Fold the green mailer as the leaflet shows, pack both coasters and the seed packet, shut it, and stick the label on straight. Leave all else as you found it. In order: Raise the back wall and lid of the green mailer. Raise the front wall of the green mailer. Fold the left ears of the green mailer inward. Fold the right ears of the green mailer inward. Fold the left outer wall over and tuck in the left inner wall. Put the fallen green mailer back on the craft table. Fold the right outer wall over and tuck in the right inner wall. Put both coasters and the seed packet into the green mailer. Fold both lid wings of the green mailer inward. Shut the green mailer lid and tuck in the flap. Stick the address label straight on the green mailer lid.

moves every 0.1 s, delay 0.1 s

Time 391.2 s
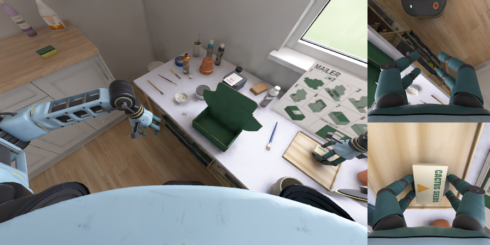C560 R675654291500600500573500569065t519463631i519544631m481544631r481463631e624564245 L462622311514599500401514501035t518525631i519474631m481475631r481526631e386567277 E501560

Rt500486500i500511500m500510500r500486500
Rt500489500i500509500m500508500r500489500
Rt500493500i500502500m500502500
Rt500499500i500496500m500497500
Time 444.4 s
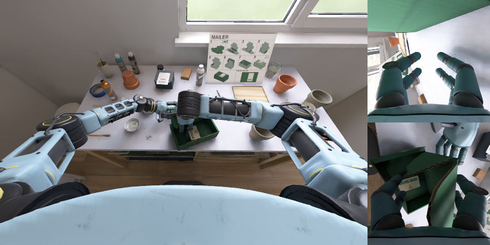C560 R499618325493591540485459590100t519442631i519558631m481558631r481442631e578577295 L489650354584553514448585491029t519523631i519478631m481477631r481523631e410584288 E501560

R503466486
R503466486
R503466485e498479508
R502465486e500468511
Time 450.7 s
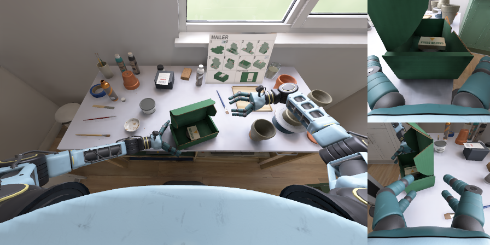C560 R561622344409541501501500600055t519464631i519535631m481536631r481465631e609582269 L487652315590528533534500406112t519591616i519410616m481409615r481591615e389590261 E501560

Lt500488507i500512507m500513508r500487508
Lt500489507i500497497m500511507r500489507
Lt500497502m500509505r500491505
Lt500503498m500506504r500494504
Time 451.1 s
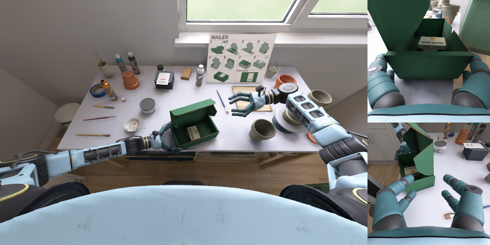C560 R561622344409541501501500600055t519464631i519535631m481536631r481465631e609582269 L487652315590528533534500406112t519577625i519417621m481423624r481577625e389590261 E501560

Lt500498501i500501501m500503502r500498501
Lt500492504i500508505m500510504r500492503
Lt500490505i500510506m500512505r500490504
Lt500492504i500510505m500514505r500489504
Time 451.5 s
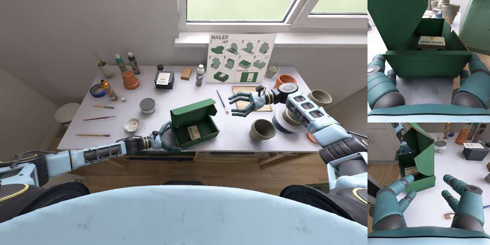C560 R561622344409541501501500600055t519464631i519535631m481536631r481465631e609582269 L487652315590528533534500406112t519576625i519419622m481424625r481573627e389590261 E501560

Lt500492504i500509505m500516507r500488505
Lt500492504i500510505m500517507r500487505
Lt500491504i500510505m500518507r500485505
L501500500t500490504i500512505m500520507r500484505
Lt500489504i500513506m500522508r500483506
Lt500489505i500514507m500524508r500481506
hold
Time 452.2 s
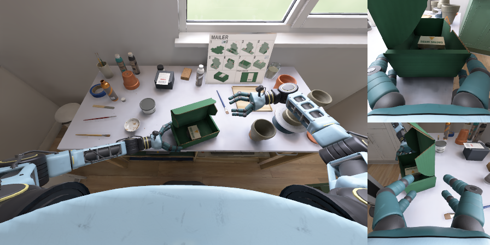C560 R561622344409541501501500600055t519464631i519535631m481536631r481465631e609582269 L487652316590528533534500406112t519574626i519421623m481425626r481572627e389590261 E501560

hold
L501500503500503499500
L502500507500507499500
L502500510500510500500
L502500511499510500500
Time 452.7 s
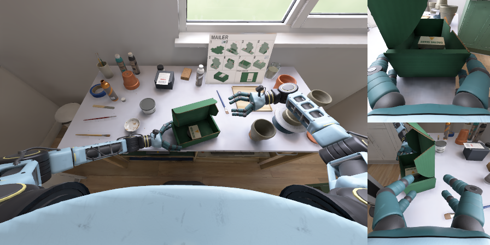C560 R561622344409541501501500600055t519464631i519535631m481536631r481465631e609582269 L488652318592527527528500404112t519574626i519421623m481425626r481571627e391589266 E501560

L502500511500510500500
L502500511500510500500t500489504m500525508r500480506
L502500512500510501500
L503500512499510501500
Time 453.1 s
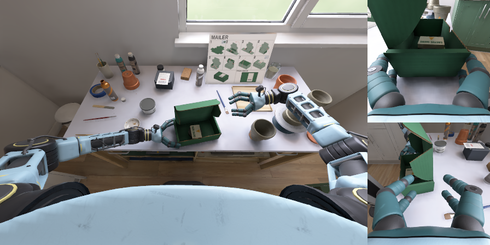C560 R561622344409541501501500600055t519464631i519535631m481536631r481465631e609582269 L489652322595527515516500401112t519574626i519424625m481428627r481566630e395587274 E501560

L503500512499510500500t500487505i500514505m500524507r500483505
L504499511500510500500t500502501i500501502m500490498r500512498
L504499510500510500500t500507499i500496500m500481495r500517496
L503499509500508501500t500508498i500494499r500517495
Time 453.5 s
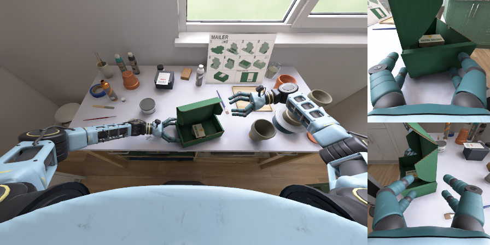C560 R560622344409541501501500600055t519464631i519535631m481536631r481465631e609582268 L490652326596527503503500400112t519567630i519433630m481437632r481562632e400586280 E501560

L502499505i500497499m500492497
Lt500501499
hold
hold
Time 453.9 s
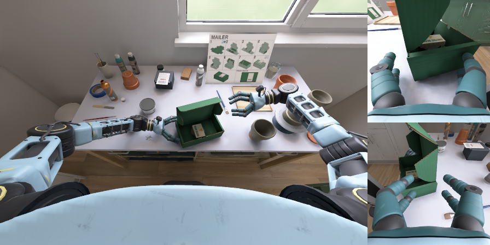C560 R561622344409541501501500600055t519464631i519535631m481536631r481465631e609582268 L491652327596528499499500400112t519571628i519430629m481429629r481570629e403586283 E501560

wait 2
L499500500
L498500501500501500500
hold
L499499500501501500500
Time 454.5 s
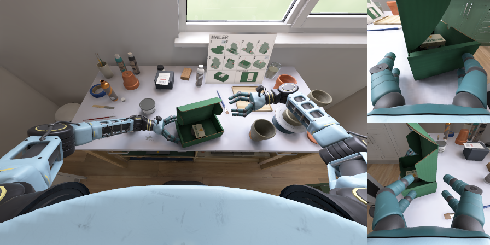C560 R560622344409541501501500600055t519464631i519535631m481536631r481465631e609582268 L490652328596528498498500400112t519571628i519430629m481429629r481570629e403586283 E501560

hold
hold
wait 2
R497499503500498498500 L491498499i500501501m500503501r500498501
R495500506500496497500 L483497498t500495502i500509504m500510504r500490504
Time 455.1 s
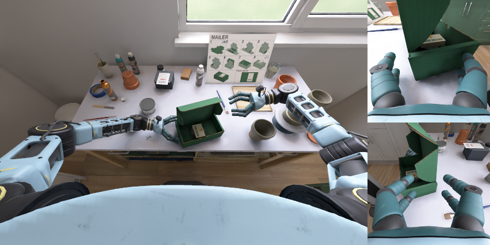C560 R560622344409541501501500600055t519464631i519535631m481536631r481465631e609582269 L490652328596528498498500400112t519571628i519430629m481429629r481570629e402585283 E501560

R492500509500495496500 L478497498t500496502i500505502m500506502r500494502
R492499509501494495500t500501500m500499500 L478497498t500491502i500506501r500495501
R492499509501494495500 L480497496500498499500t500496501i500504500m500504500r500496500
R493499510501495495500 L484497494500495499500t500492503i500508503m500509503r500491503
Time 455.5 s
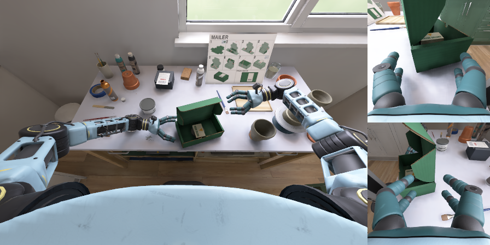C560 R558622347411545495494499600054t519465631i519535631m481536631r481465631e604581275 L483651327596528499498500400111t519564631i519436631m481436631r481564631e398583280 E501560

R493500509500495495500 L491498492500491499500t500484503i500523504m500525504r500476504
R492499509500495495500 L499498490500488498500t500495500i500503500m500504500r500496500
R491499507500495495500 L504499489500486498500r500502498
R491499505501496496500i500499500 L506500488500485498500t500501498i500494497m500494497r500506497
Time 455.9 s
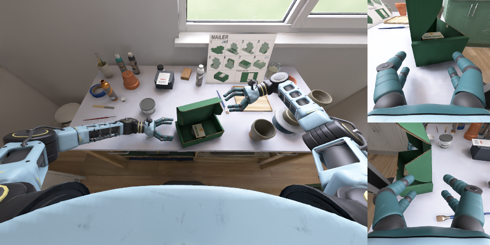C560 R556623351414550489487500599054t519465631i519535631m481535631r481465631e599579282 L480650325596526510510500401089t519554633i519448634m481449634r481550634e393584274 E501560

R490499501501497497500 L507500488500485498500t500498499i500499498m500499498r500501498
R489499497 L508500487500487498500t500496500i500507499m500507499r500493499
R488500494 L512499488501491499500t500495500i500504499m500503499r500497499
R489500493r500501500 L515499489t500495500i500504500m500504500r500496500
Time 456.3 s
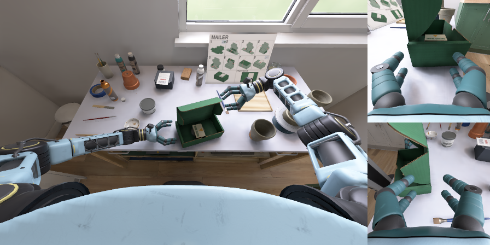C560 R552622351417553486484500599053t519465631i519535631m481535631r481465631e598580283 L483651321593525527527500404089t519553631i519447631m481448631r481552631e390587266 E501560

R488499491t500504500i500494500m500493500r500506500 L512499493t500498500i500501500m500501500r500499500
R486499489t500503500i500497500m500496500r500504500 Lt500494501i500511501m500512501r500488501
R485499489t500506499i500491499m500491499r500509499 L502500499t500499500i500503500m500502500r500498500
R484499490500499500500t500508499i500489498m500489498r500511498 Lt500495500i500507500m500507500r500493500
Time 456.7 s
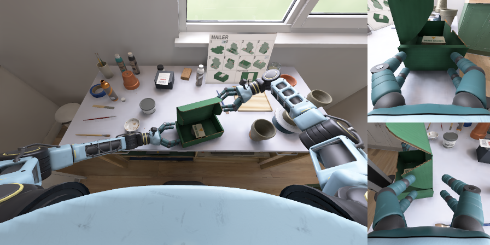C560 R547623348417553486484500599047t519468631i519531631m481531631r481469631e600581280 L487650319593524529530501405078t519547632i519453632m481454632r481546632e390588265 E501560

R485499492500498500500t500501500i500500501m500501500r500500501 Lt500502499i500498499m500497499r500503499
R485499493500497501500t500499501i500501501m500501501r500499501 L500499499i500497499
R485500494500497501500t500499501m500503501
R484500495500497500500t500503500i500498500m500498500r500502500 Lt500501500i500498500
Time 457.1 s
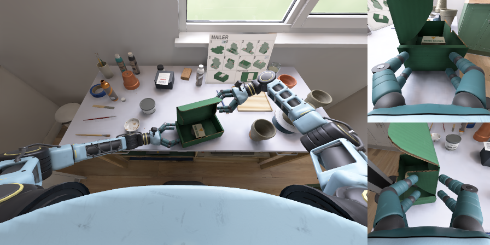C560 R542622346417553484481500598040t519471631i519528631m481528631r481472631e600582279 L487651319593524529530500404079t519548631i519453631m481454631r481546631e391588266 E501560

R484500497500497500500t500505499i500492498m500492498r500508498
R484499498500497500500t500510497i500482495m500483495r500517495 Lr500501500
R486499500500497500500t500507498i500487496m500486496r500513496
R489499502500496500500t500509498i500488497m500487497r500512497
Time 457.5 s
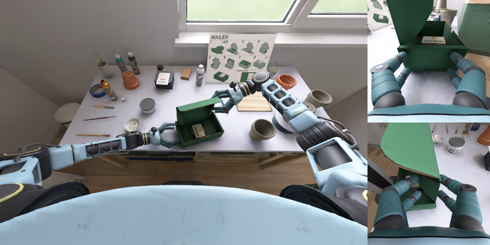C560 R536623345417553481478500597024t519477630i519518629m481520629r481482629e597583281 L487650319593524529530500404081t519548631i519452631m481453631r481547631e391588265 E501560

R491499504500496500500t500508498i500492498m500491498r500509498
R491499504500497500500t500509498i500492498m500491498r500509498
R494499503500498500500t500509498i500492498m500492498r500508498
R497499501500498500500t500508499i500492498m500491498r500509497 Lt500499500
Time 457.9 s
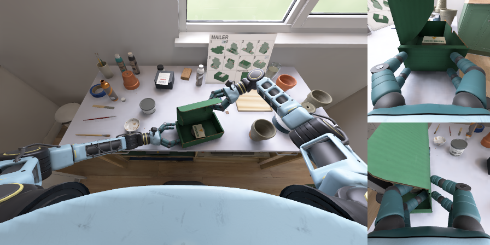C560 R533623346418553477473500596007t518486628i519509627m481511627r481492627e593582285 L487650319593524529529500404081t519549631i519452631m481453631r481548631e391588265 E501560

R500499500t500507499i500491498m500490498r500511496
R501500499500498500500t500508498i500489496m500488496r500513494
R501500499t500508497i500488495m500487495r500514493
Rt500509496i500487494m500486494r500515492
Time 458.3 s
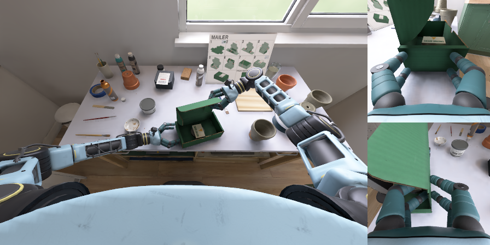C560 R533623347419553475471500596004t518488629i519508628m481510628r481493627e592582286 L487650319593524529530500405080t519548631i519452631m481453631r481548631e391588265 E501560

Ri500486493m500485493r500516491 Li500501500
Rt500510495i500485492m500484492r500517490
Rt500511495i500484492m500483492r500519489
Ri500483491m500482491r500520488
Rt500512495i500482490r500521487
Rt500513494i500481489m500480490r500522486 L500500499t500499500m500501500r500499500
Ri500480489m500479489r500523485 L495499497t500495500i500507500m500507500r500493500
Rt500514493i500479488m500478488r500524484 L489498495t500491500i500513500m500514500r500486500
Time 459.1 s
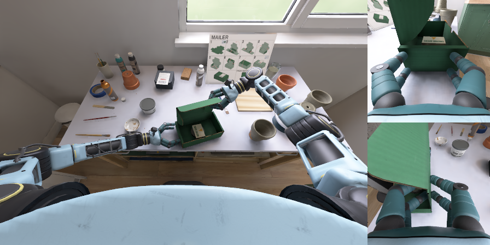C560 R533623347419553475471500596003t519489628i519507628m481509628r481494627e592582286 L486650319593524529530500405077t519546631i519453631m481454631r481546631e390588265 E501560

Ri500478487m500477487r500525482 L484497493t500484499i500525498m500525498r500475498
R501500499t500515492i500477486r500526481 L482496495t500482498i500526496m500527496r500474496
R503500499500501500500t500516492i500476485m500476486r500527480 L478493506501501501500t500493500i500505500m500505500r500495500
R504499498500503500500i500475484m500475485r500528479 L476489519504504502500t500494501i500503501m500503501r500497501
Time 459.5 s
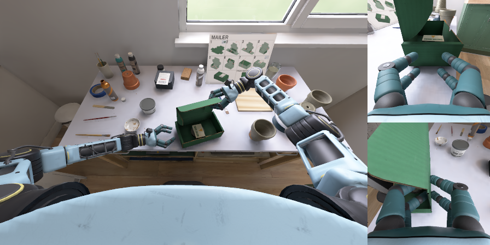C560 R534623347419553475471500596002t519489628i519507628m481509628r481494627e592582286 L480649318593524529529501404036t519529630i519476629m481478629r481523629e387585264 E501560

R506499498500504500500 L482487529509509504500t500497501i500501502m500499502r500500502
R506500497500504500500 L492486534514514506500i500503501
R506500497500505500500e511498493 L499486536517518508500t500496500
R506500497500505500500 L502486537518519509500t500492498i500511497m500511497r500489497
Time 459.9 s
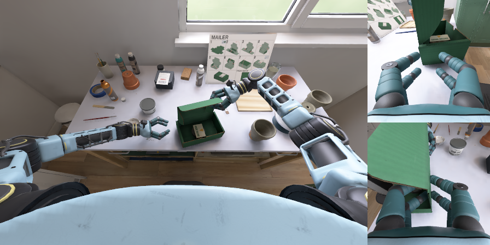C560 R535623347418553480476500597002t518489628i519507628m481509628r481494627e596582283 L475644329595527518514517402033t519526631i519476631m481477631r481523631e389580272 E501560

R506500497500505500500 L503485537518519509500t500497500i500501500m500500501r500500501
R506500497500504500500 L504486537518518509500t500495499i500509498m500508498r500492498
R505500497500504500500i500476485r500528478 L505487535519517508500t500502501i500496501m500495501r500505501
R506500496500505500500 L505490531520516508500i500496501
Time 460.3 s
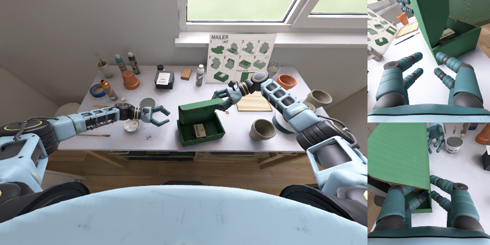C560 R537622346417553485482500598002t518489628i519507628m481509628r481494627e599582280 L476640343594534503489539409022t519520630i519483630m481482630r481518630e398578284 E501560

R505500496500505500500 L504494526521514507500
R505500496500505500500 L504498521523513506500
R505500497500504500500 L504501518524511505500
R505500497500504500500 L504502516524511505500
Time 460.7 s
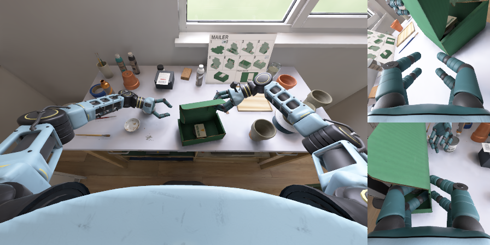C560 R539622345416553490487500599002t518489628i519507628m481510629r481494627e602582277 L478639351591541497470561426029t519523631i519478631m481477631r481523631e406577290 E501560

R506500497500505500500r500528477 L504502516524511505500
R505500496500505500500 L504502516524511505500
R505500496500505500500 L505503515524511505500
R504500496499505500500 L507506513524511505500
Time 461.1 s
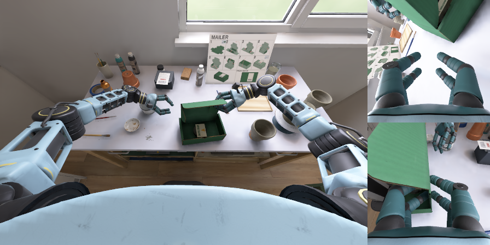C560 R540622344416553495493499600002t518489628i519507628m481510629r481495626e605582273 L479640357588547498457577453029t519523631i519477631m481477631r481523631e412578293 E501560

R505500497499505500500 L512511509524512504500
R505500497500504500500 L517517504524513503500
R505500497500504500500 L521523499524513503500
R505500497500504500500r500528476 L522523497522512503500
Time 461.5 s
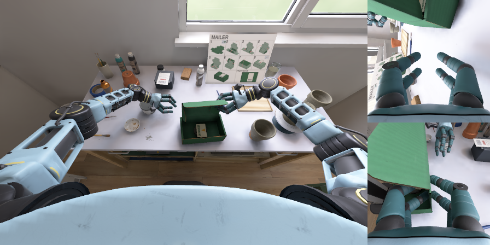C560 R542622344415553499499500600002t518489628i519507628m481510629r481495626e608582271 L484646360586551498449585486029t519523631i519477631m481477631r481523631e421581295 E501560

L516517497515508502500
R501500498
hold
hold
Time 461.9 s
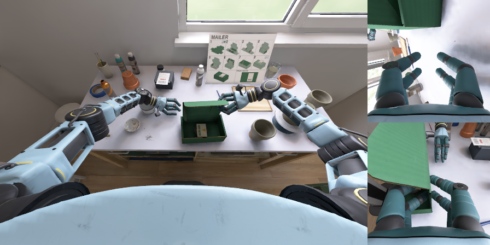C560 R543622344415553501501500600002t518489628i519507628m481510629r481495626e608581269 L488650360585553499447585501029t519523631i519477631m481477631r481523631e426583295 E501560

hold
hold
Rt500515493r500529475
L499498498
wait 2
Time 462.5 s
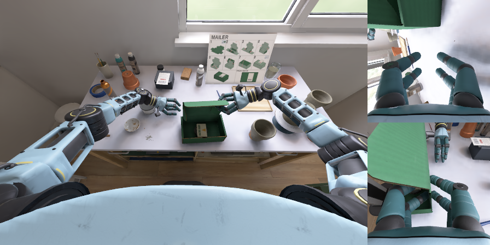C560 R543622344415553501501500600002t518489628i519507628m481510629r481495626e608581269 L488650360585553499447585500029t519523631i519477631m481477631r481523631e425583295 E501560

hold
R500500498500498500500t500514493i500477486m500476486r500528475
R500500496500496500500t500510496i500483491m500482491r500522483
R500500496500495500500t500503498i500494497m500494497r500508495
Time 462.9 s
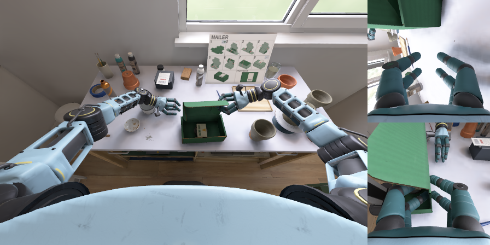C560 R543623343415553499499500600002t518489628i519507628m481510629r481495626e608582270 L488650360585553499447585500029t519523631i519477631m481477631r481523631e425583295 E501560

R500500495500495499500t500499500i500501500m500501500r500499500
R500499494500496499500t500497500i500503500m500503500r500497500
R500499494t500499500i500501500m500501500r500499500
R501499494t500498500i500502500m500501500r500498500
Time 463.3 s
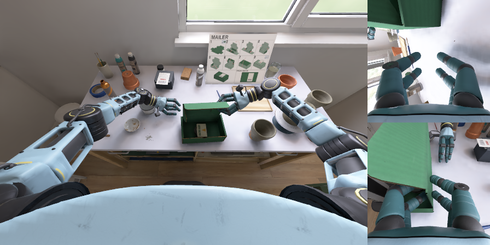C560 R543623342416553495494500600009t518485629i519511628m481514629r481492626e608581270 L488650360585553499447585500029t519523631i519477631m481477631r481523631e425583295 E501560

R501500494t500494500i500508500m500506500r500492501
R503500494t500487502i500516502m500513501r500485503
R504499495t500488502i500515502m500512501r500487503
R505499495t500483502i500516502m500515501r500484503
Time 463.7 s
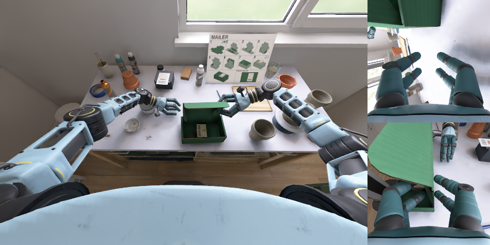C560 R544623340416553495494500600032t518474630i519523630m481524630r481481629e609581269 L488650360585553499447585500029t519523631i519477631m481477631r481523631e425583295 E501560

R506499495t500486501i500508501m500508501
R511499497t501486500i500508501m500508501r500488502
R516499499t500495500i500507501m500506501r500490501
R521499501t500499500i500507500m500506500r500491500
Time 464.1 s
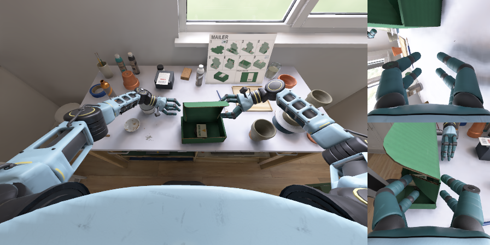C560 R548623339416553495494500600058t519459631i519533631m481533631r481468631e610580267 L488650360585553499447585500029t519523631i519477631m481477631r481523631e425583295 E501560

R525498503t500497500i500509500m500509500r500490500 L501499498
R530488502500500494500t500498500i500508500m500508500r500491500 L508499494500498500500
R533476501501500487500t500498500i500506500r500494500 L517499490500496500500
R526462499501500480500 L523499486500495500500
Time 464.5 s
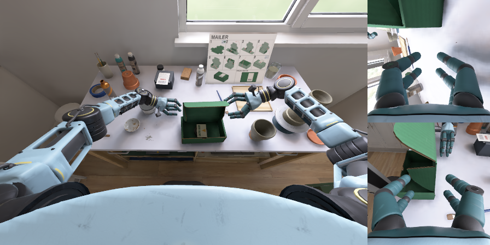C560 R559619340419559495494500600068t519457631i519542631m481542631r481458631e612577266 L491650358585553501447585499029t519523631i519477631m481477631r481523631e422583294 E501560

R515457497501500478500 L523498486501495500500
R506467497501500483500 L515498490
L506498495500498500500
L501499498
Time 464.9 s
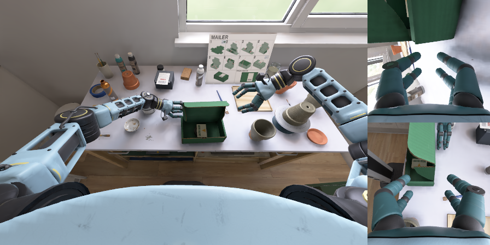C560 R563608340433574497495500600069t519457631i519543631m481543631r481457631e616569267 L497650355585553505447585497029t519523631i519477631m481477631r481523631e419583294 E501560

R499499500
hold
R497497499500500499500
R487483502502501490500 L502499498
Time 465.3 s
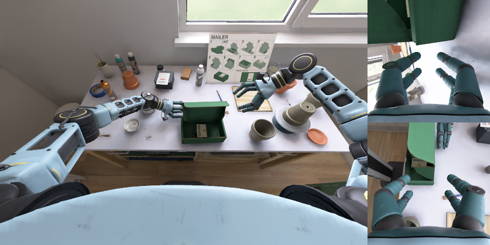C560 R563608340434575496494500600069t519457631i519543631m481543631r481457631e616569267 L497650355584553505447585497029t519523631i519477631m481477631r481523631e418583293 E501560

R475468505504501481500e493485520 L504500498
R465459507506501474500 L506500497
R460461507506502473500 L505500497500501499500
R453473506506502473500 L506499497
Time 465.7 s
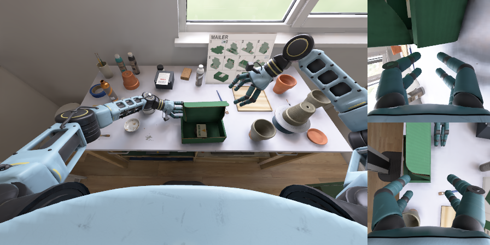C560 R553596342457590502495496600069t519457631i519543631m481543631r481457631e612564276 L499651354585553505447585497029t519523631i519477631m481477631r481523631e420583294 E501560

R447486505505502474500 L506499497
R443496503505502475500 L507499497
R441501502505502477500 L506499497
R441504499504502481500 L506499497501501500500
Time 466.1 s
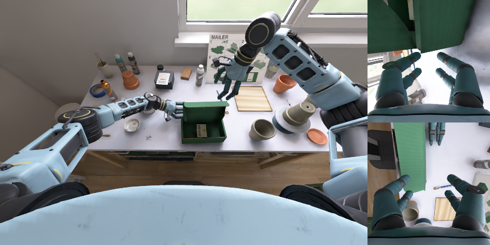C560 R534593344487599507496492600069t519457631i519543631m481543631r481457631e596561292 L502650354585553504448585497029t519523631i519477631m481477631r481523631e421584294 E501560

R442505497503501486500 L506499497
R443506494 L507499497
R447508492e459498515 L507499496
R464508492501500500500 L506499495
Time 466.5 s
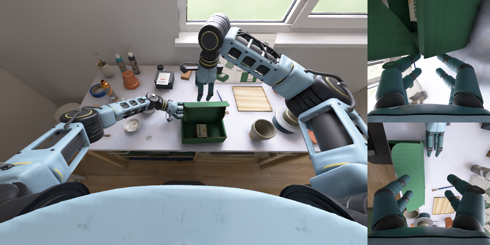C560 R514596343500600510496490599069t519457631i519543631m481543631r481457631e578559301 L504651353585552504448585498029t519523631i519477631m481477631r481523631e422584294 E501560

R484508493 L504499494
R497507493 L502499493
R501508493 L502499493
R501512488
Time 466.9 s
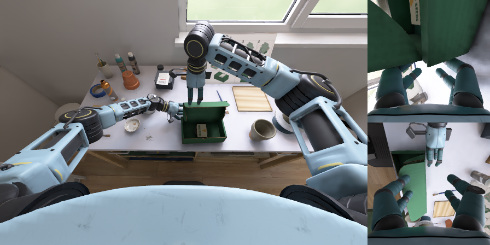C560 R510599341500599510496490599069t519457631i519543631m481543631r481457631e576560301 L505651351585552504448585498029t519523631i519477631m481477631r481523631e421584294 E501560

R501515484 L500500497
R501518482
R502519483
R502520481502500500500
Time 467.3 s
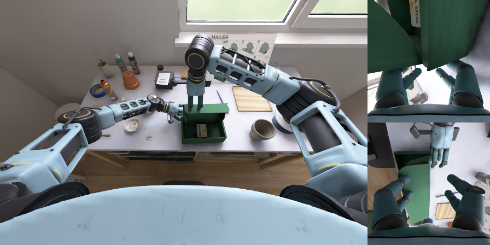C560 R510605336500599511496489599069t519457631i519543631m481543631r481457631e579564300 L505651350585553504448585498029t519523631i519477631m481477631r481523631e421584294 E501560

R502520479504500500500t500501500i500499500r500501500
R501521478505500500500m500499500
R501520480505500501500
R501514486
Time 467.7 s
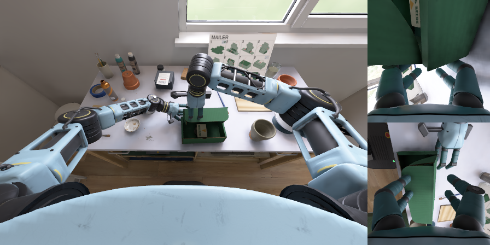C560 R510612329499599516496484599067t519459631i519542631m481542631r481458631e583569297 L505651351585552504448585498029t519523631i519477631m481477631r481523631e421584294 E501560

Rt500499500
R500502498
Rr500499500
hold
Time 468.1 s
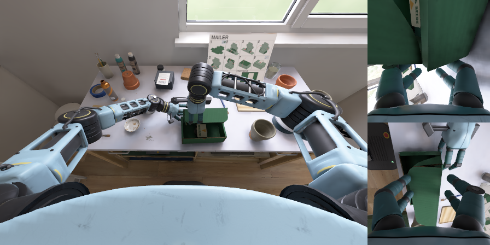C560 R510614327499599517496483598068t519458631i519542631m481542631r481459631e583569296 L506651351585553504448585498029t519523631i519477631m481477631r481523631e421584294 E501560

Rt500499500
R500501498499500499500t500502500i500497500m500497500r500504500
R500502497497500499500t500509499i500486499m500487499r500514499
R501503496494500499500t500518498i500473496m500473496r500527496
R501504496493500500500t500528494i500460488m500460488r500540488
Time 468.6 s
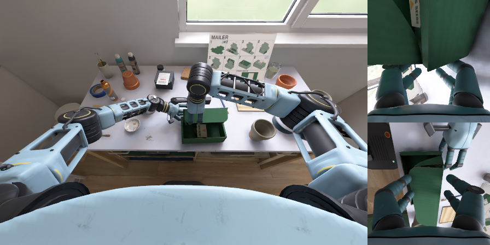C560 R510614327500599514496486599056t519464631i519536631m481536631r481465631e583570297 L505651351585553504448585498029t519523631i519477631m481477631r481523631e421584294 E501560

R502505494t500520496i500468491m500469491r500532491
R502507492500499500500t500514498i500479496m500479496r500523495
R502509490504499500500t500511498i500484497m500484497r500518496
R502511490506500500500t500510499i500487498m500487498r500516497
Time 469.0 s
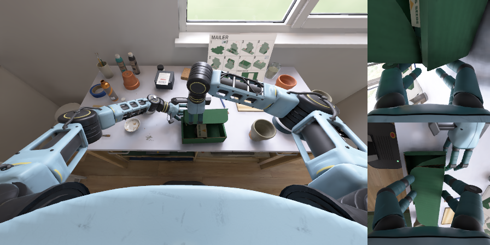C560 R511615325500599512495488599052t519465631i519534631m481534631r481465631e584571296 L506651351585552504448585498029t519523631i519477631m481477631r481523631e421584294 E501560

R502512491508500500500t500513497i500481496m500482496r500522495
R502514491510500500500t500515497i500479496m500480496r500524494
R502517490512499500500t500521495i500471492m500472492r500532490
R502518489513499500500t500523494i500469491m500469491r500535488e508506494
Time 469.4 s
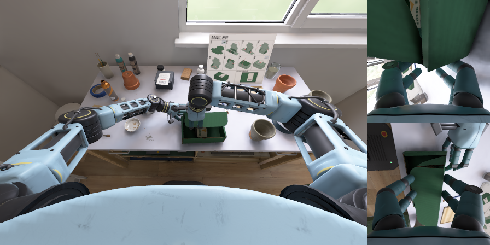C560 R511618323499597525496475597052t519465631i519533630m481533630r481465631e586573295 L506651351585552504448585498029t519523631i519477631m481477631r481523631e421584294 E501560

R502519490513499501500t500526493i500465489m500466489r500539486e507506494
R502519492512500500500r500540485
R502519494511500500500t500527492i500464488m500465489r500541484
R502519495510500500500i500463487m500464487
